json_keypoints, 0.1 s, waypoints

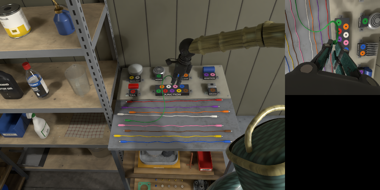R 785 16 983, 12 18 -98, 84 -55 0, 10. Base. Camera -71 274 1845, 68 -5 -73, -17 -98 -9
{"arm": {"points": [770.7, -5.6, 1100.2, 772.2, 24.8, 983.1, 797.7, 8.2, 983.1]}, "base": [0.0, 0.0, 0.000]}

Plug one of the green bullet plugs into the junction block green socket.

{"arm": {"points": [800.9, 29.1, 1066.8, 814.7, 66.5, 953.2, 831.1, 54.9, 953.1]}, "base": [0.6, 0.0, -0.001]}
